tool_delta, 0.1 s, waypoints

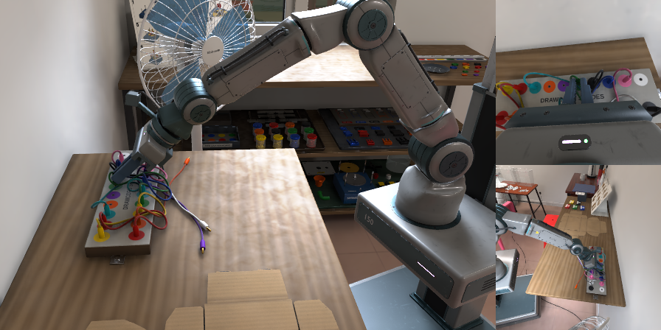R -251 494 804, -71 70 -8, -10 1 99, 8. Camera 545, 1 50 87, 100 -2 0

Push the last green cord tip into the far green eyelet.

R494500505500500500492
